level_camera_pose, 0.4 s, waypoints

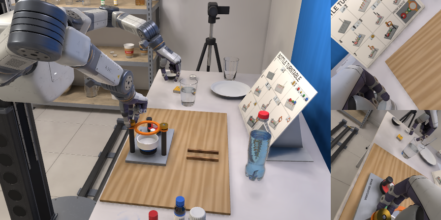R -116 545 959, 0 100 1, 31 -1 95, 20, tips 16 28 124, 25 62 126, 6 64 125, -10 41 57, -21 40 52. L 24 537 1322, 0 100 0, -96 0 28, 14, tips 15 -26 124, 15 -68 126, 6 -43 74, -9 -40 66, -21 -39 59. Camera 689, 0 46 89, 100 0 0
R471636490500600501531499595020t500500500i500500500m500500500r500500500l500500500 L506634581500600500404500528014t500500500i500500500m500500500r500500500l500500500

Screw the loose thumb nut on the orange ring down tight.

R471636490500600500553500585005t501519494i498489497m500490496r500501499l500501499 Lt500499500m500500499
